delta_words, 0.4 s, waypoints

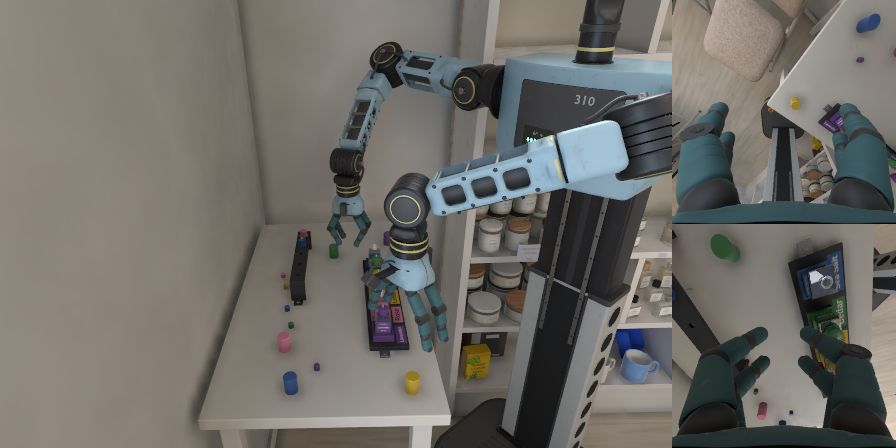R 13 602 1078, 1 100 0, 95 -1 -31, 32, tips 19 -24 131, 19 25 131, -19 24 131, -19 -24 132. L 99 499 606, 0 100 0, -59 0 81, 112, tips 19 66 131, 19 -66 131, -19 -66 131, -19 66 131. Base. Camera 741, -2 46 89, 100 4 0

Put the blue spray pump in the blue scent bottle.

R left 77 down 9 away 55 ccw 43 tipleft 1 close 1t500500500i500500500m500500500r500500500 L right 0 tipaway 0 B500500500
